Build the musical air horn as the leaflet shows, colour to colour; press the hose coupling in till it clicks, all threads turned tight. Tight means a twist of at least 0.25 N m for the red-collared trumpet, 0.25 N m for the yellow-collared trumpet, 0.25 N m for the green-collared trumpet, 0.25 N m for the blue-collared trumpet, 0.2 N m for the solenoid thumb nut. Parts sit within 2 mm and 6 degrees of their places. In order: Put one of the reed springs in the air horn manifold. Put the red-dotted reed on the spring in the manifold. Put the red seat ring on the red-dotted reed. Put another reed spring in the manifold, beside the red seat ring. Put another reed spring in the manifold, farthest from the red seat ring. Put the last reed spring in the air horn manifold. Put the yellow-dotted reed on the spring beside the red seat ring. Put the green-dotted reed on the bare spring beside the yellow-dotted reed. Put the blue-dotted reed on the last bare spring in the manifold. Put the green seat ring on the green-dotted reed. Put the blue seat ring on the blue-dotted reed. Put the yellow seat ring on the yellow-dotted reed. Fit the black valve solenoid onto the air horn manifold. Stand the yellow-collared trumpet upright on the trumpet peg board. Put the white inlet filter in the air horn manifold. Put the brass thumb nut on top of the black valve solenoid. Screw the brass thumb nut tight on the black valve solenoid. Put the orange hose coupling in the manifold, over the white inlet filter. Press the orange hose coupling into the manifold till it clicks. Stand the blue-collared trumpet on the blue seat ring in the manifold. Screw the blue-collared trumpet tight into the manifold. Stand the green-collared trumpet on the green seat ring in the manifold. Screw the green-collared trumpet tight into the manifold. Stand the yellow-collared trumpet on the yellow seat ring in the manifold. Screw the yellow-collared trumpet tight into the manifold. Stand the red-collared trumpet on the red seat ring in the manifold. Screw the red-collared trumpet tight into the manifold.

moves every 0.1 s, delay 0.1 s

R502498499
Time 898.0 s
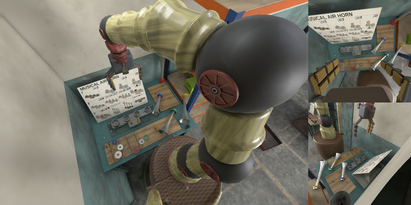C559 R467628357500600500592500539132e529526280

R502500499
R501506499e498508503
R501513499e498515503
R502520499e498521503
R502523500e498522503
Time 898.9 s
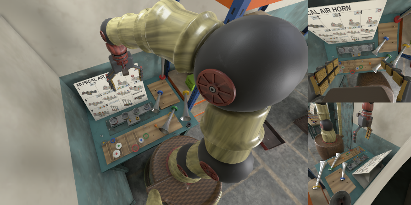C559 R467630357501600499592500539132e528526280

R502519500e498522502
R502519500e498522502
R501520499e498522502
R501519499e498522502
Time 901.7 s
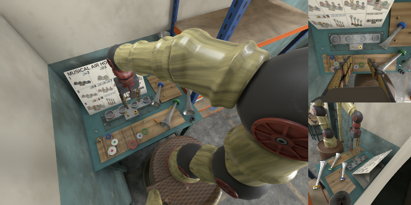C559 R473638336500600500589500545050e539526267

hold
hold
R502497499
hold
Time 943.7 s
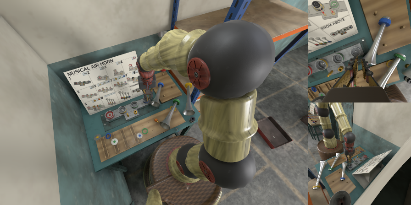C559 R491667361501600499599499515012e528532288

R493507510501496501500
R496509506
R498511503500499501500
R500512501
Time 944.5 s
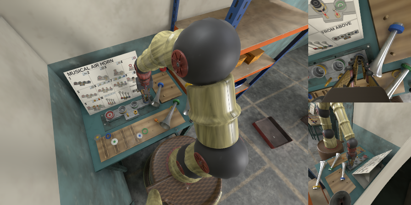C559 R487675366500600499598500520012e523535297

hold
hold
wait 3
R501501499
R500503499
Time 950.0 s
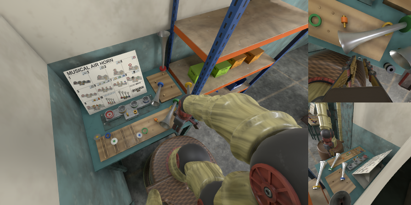C558 R536681317500600500565500576024e540532250

hold
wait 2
R501504500
R501510500
R501512500
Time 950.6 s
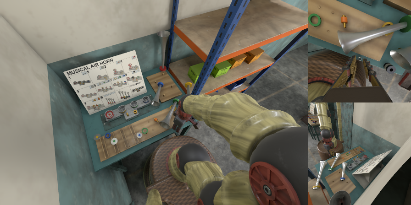C558 R536681317500600500565500576024e540532251

R500509501
R500505500
hold
hold
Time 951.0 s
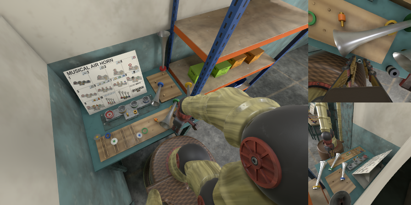C559 R536686317500600500565500576024e540533256

hold
R501499499500500500486
hold
hold
hold
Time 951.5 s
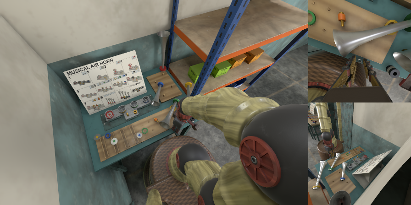C559 R536686317500600500565500576024e540533256

hold
hold
hold
hold
R501493499
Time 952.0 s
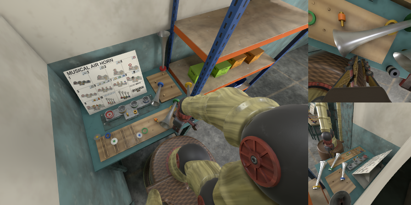C559 R536686317500600500565500576012e540533256

R501483499
R501474500
R501469500
R500467501
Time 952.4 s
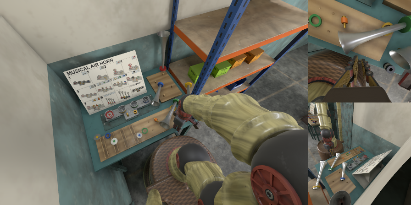C559 R536679317500600500565500576012e540532249

R497467502
R493469504
R487471508500501500500
R477475515
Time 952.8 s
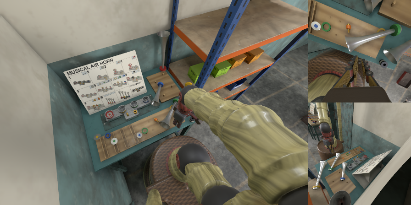C558 R534666318500600500565500576012e542533237

R465483522499502501500
R455490527499503501500
R451496529499503501500
R450499529500503501500
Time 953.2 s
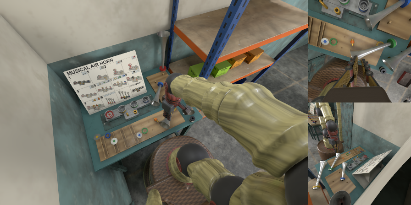C558 R519659327501600500568499574012e546530245

R450500529500503502500
R450499529500503502500
R451499529500503502500
R451499529
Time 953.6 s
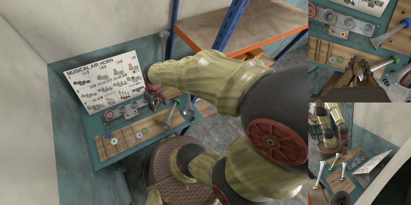C559 R498659339501600499571500571012e540528265

R451500529501503502500
R452502528501503501500
R454506527500503501500
R462515523500502502500
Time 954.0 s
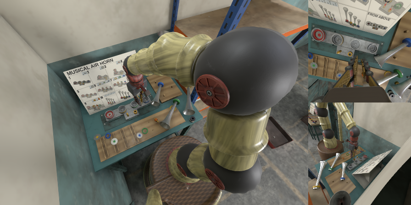C559 R478660351502600500573499568012e529529281

R474526516
R487530508501501502500
R496527502
R500518500
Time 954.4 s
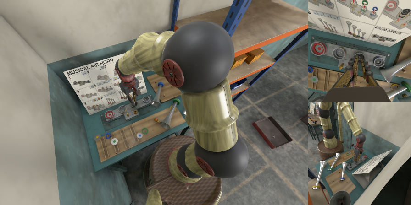C559 R469671356501600499575500566012e519534293

R501508499
hold
hold
hold
hold
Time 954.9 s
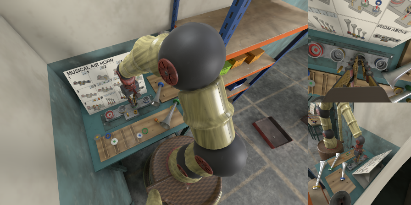C559 R468674356500600500575500566012e517536295

hold
R502501500
R502502500
hold
R501499500
hold
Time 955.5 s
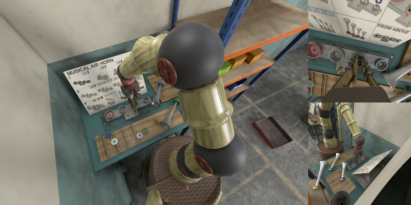C559 R468675357500600500575500566012e517536296

hold
R501499499
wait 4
R501498499500500500509
hold
hold
R501498500
hold
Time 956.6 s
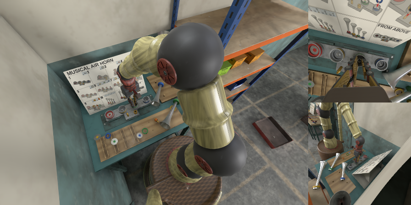C559 R468675356500600500575500566017e517536296

hold
hold
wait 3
R499489498500500500530
R496480494500501500500
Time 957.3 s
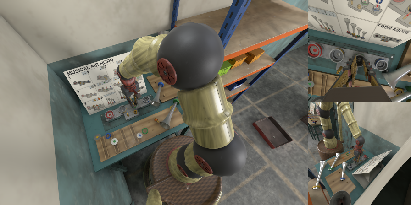C559 R468675356500600500575500566021e517536296

R483479482500502500500
R471486469500504500500
R463492463500505500500
R461496461499506500500
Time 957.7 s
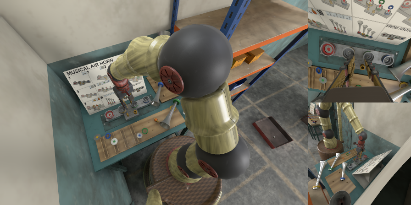C559 R459668348500600500578500563039e517534290

R461499461498506500500
R461499461499506501500
R461498461499505501500
R461498460499505501500
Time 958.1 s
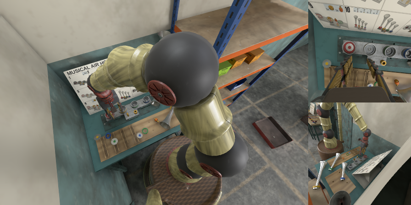C559 R443668332501600500583499556051e512534286

R461499460498506501500
R461500461498506501500
R462502462499506501500
R464506464499505501500
